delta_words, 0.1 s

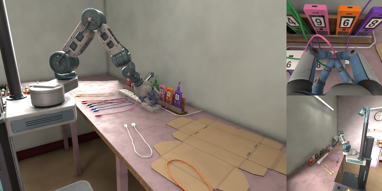R 61 367 1054, 52 79 33, -6 42 -91, 11, tips 0 -20 154, 18 0 155, 0 9 152, -6 0 151. Base. Camera 416, 0 30 95, 100 -1 0

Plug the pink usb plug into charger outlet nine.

R down 11 away 1 tipleft 1 close 11t500531479i456500461m500463465r535500466 B500500500
